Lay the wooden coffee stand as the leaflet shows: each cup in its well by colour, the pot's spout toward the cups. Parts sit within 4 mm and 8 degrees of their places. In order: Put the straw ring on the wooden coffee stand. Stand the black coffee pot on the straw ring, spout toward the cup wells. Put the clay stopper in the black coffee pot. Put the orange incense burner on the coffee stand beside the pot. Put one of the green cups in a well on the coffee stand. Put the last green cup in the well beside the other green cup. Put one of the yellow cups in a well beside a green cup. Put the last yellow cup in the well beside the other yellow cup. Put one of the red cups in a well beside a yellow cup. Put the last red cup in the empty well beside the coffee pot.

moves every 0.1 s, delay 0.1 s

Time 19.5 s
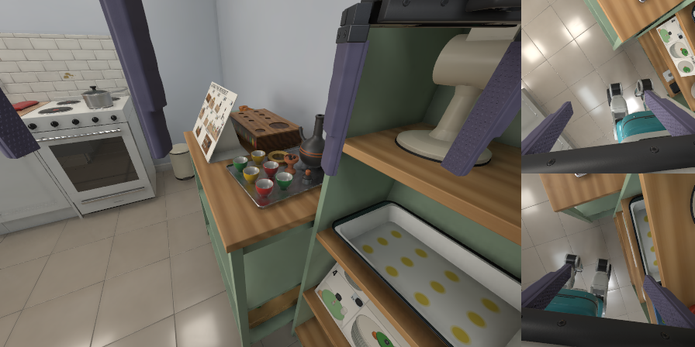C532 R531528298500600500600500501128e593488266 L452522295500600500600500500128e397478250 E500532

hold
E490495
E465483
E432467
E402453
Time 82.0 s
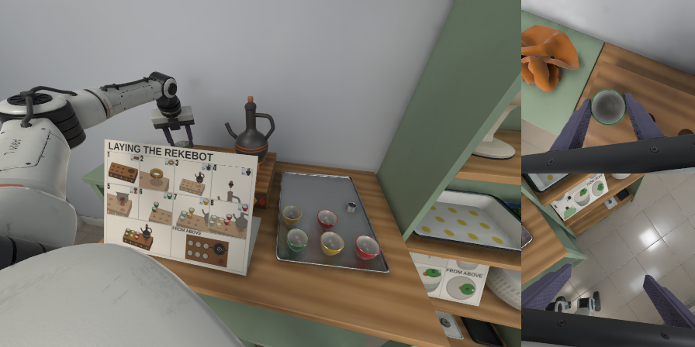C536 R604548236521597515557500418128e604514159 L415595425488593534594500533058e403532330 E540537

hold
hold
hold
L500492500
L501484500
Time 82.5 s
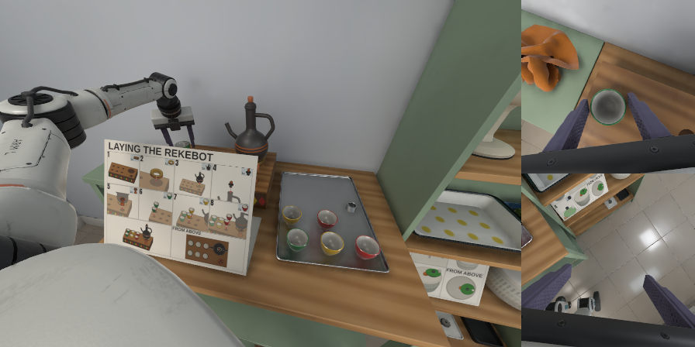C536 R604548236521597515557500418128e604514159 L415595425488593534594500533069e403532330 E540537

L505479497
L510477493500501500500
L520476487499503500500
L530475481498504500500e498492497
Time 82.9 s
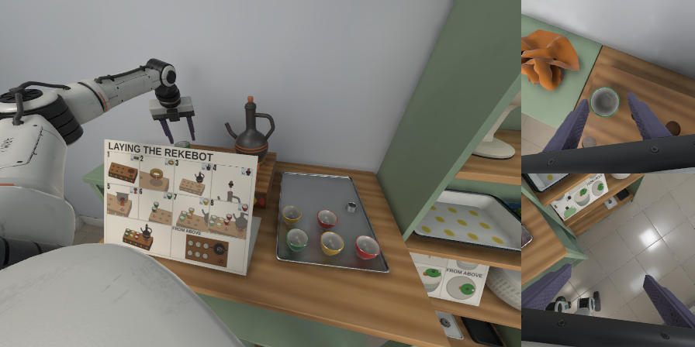C536 R604548236521597515557500418128e604514159 L418586423489593534595500532069e402531329 E540537

L537475476497506499500e499489497
L540477473496507499500
L542480471496507499500
L543483470496508499503
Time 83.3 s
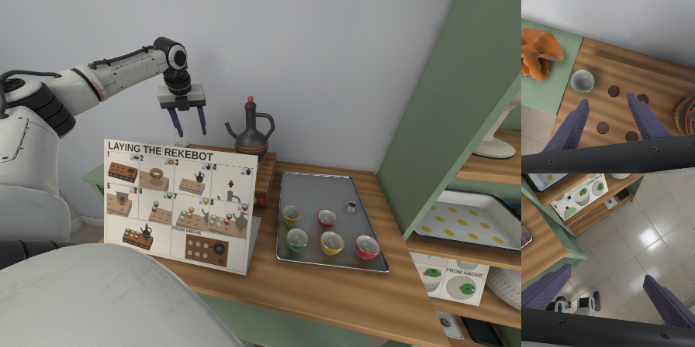C536 R604548236521597515557500418128e604513159 L435575412493595531597500523069e402527328 E540537

L543486469495509499500
L543490469495509499500
L544496468495509499500e510490504
L544500467495510500500e511489504
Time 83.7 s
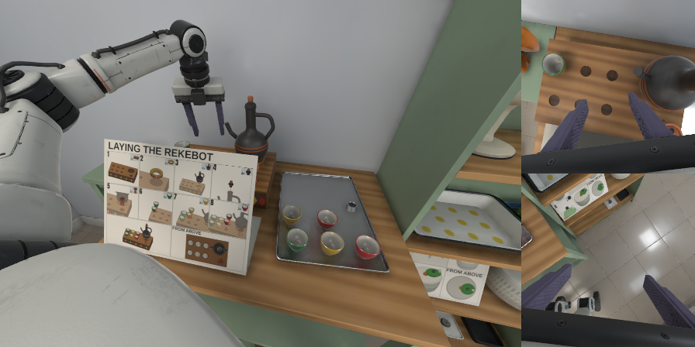C536 R604548236521597515557500418128e604513159 L454569399497596526600500510072e404524329 E540537

L544503467495510500500e513491505
L545507468494510499500e516493507
L545508469494510499500e519494508
L545509470495510500500e522492508
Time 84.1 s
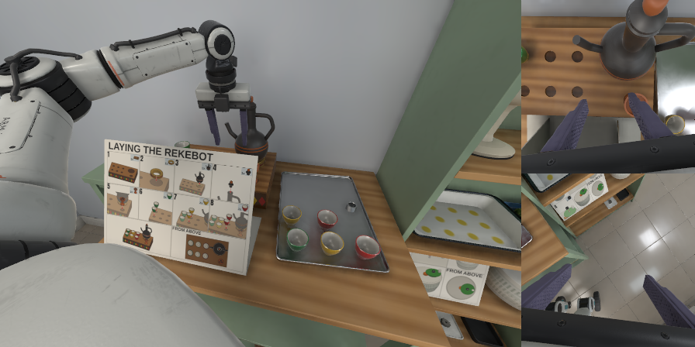C536 R604548236521597515557500418128e604514159 L474571384501598519600500494072e410520332 E540537

L544510470495510500500e525491508
L544511470495510500500e526492507
L543512470495510500500e528494507
L542513469496510500500e529496507
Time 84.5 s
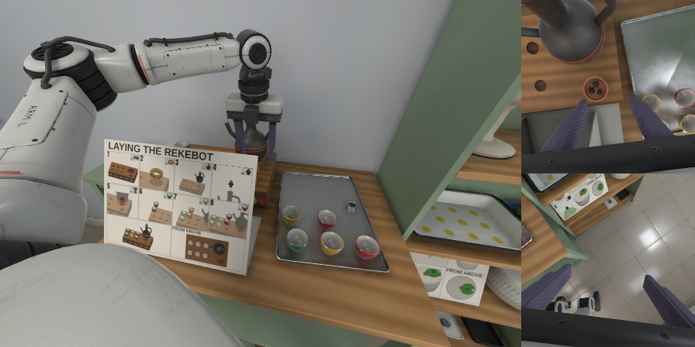C536 R604548236521597515557500418128e604513159 L494575371502599512598501479072e421516335 E540537

L539515466496509500500e528497506
L536517464496508501500e528498505
L531519462496508501500e525500504
L526522459496508500500e521503503
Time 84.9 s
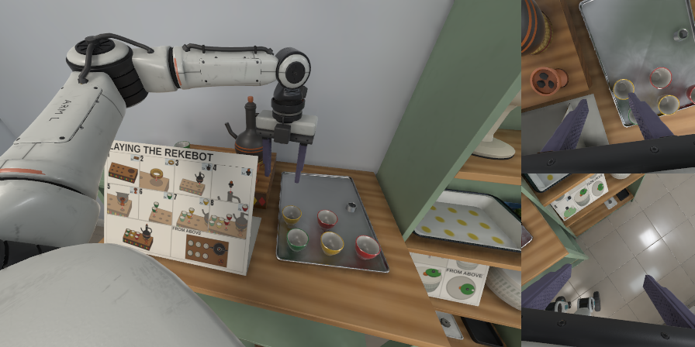C536 R604548236521597515557500418128e604514159 L511583355501600506594501466072e434515338 E540537

L519526458497507500500e517506503
L513529459497506501500e516506503
L508533465498505501500e513508503
L505536472498503500500e511511503
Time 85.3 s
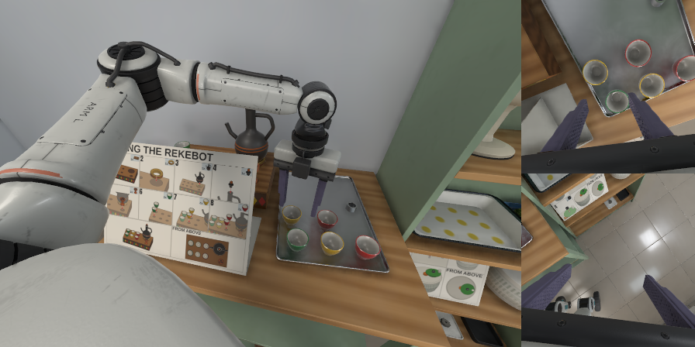C536 R604548236521597515557500418128e604514159 L518595337500600501590501456072e443516339 E540537

L502531482
L500523492
L500513497
hold
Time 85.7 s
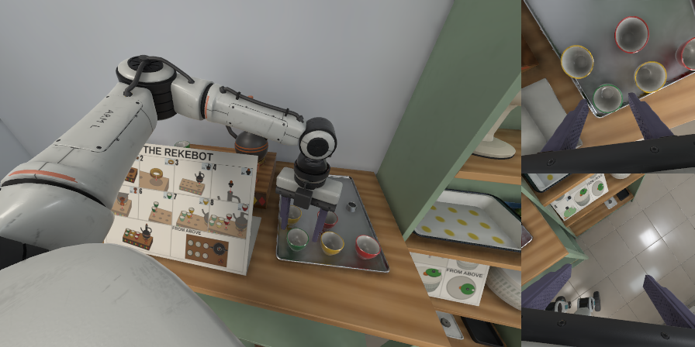C536 R604548236521597515557500418128e604514159 L519607330500600500589500455072e447521340 E540537

hold
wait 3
L499500501
hold
hold
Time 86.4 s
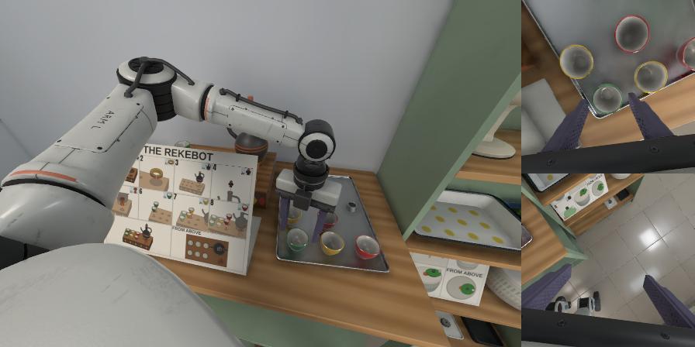C536 R604548236521597515557500418128e604514159 L519607331500600500589500455072e447521341 E540537

hold
L500509500
L500517500
L500519500
L500516500
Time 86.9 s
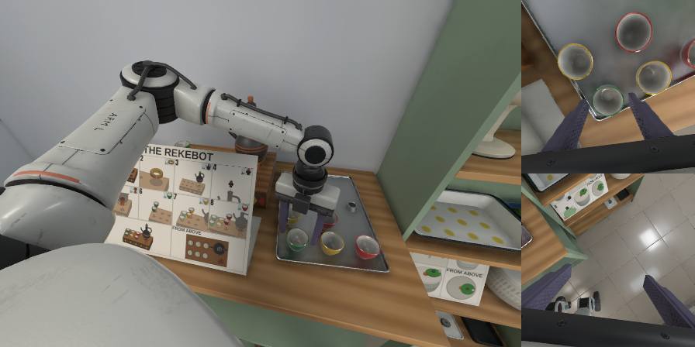C536 R604548236521597515557500418128e604514159 L519611331500600500589500455072e448523341 E540537

L500509500
hold
hold
L500499500500501500460
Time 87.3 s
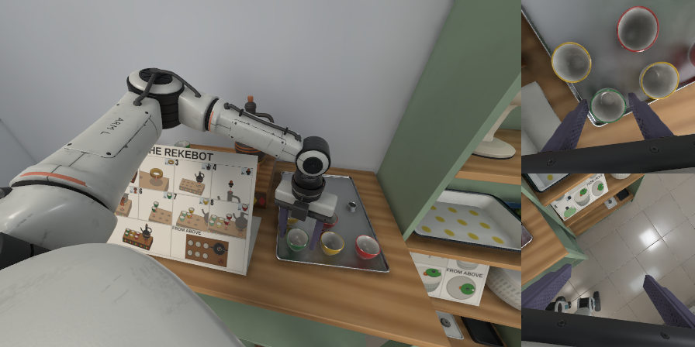C536 R604548236521597515557500418128e604514159 L519616331500600500589500455072e448525341 E540537

L500499500500501500460
L500500500500500500460
hold
L500500500500500500460
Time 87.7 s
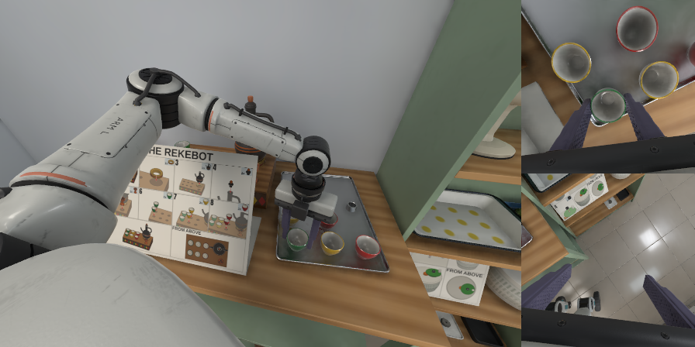C536 R604548236521597515557500418128e604514159 L519616331500600500589500454057e448525341 E540537

L500500500500500500490
L500500500500500500490
L500500500500500500490
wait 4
L500492500
L500483500
L499472503e494485497
L497464509
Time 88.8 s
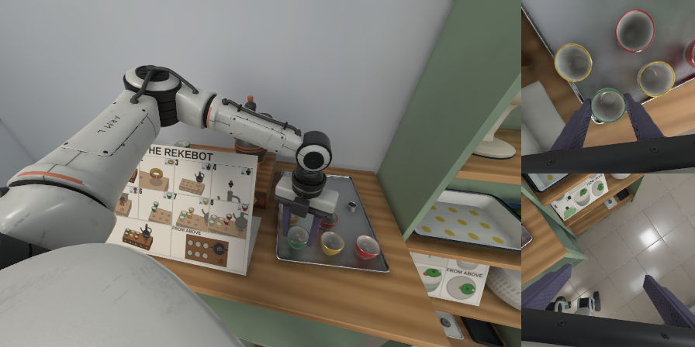C536 R604548236521597515557500418128e604514159 L519612331500600500589500454057e447524341 E540537

L495459518
L492457525
L488459532
L485464536
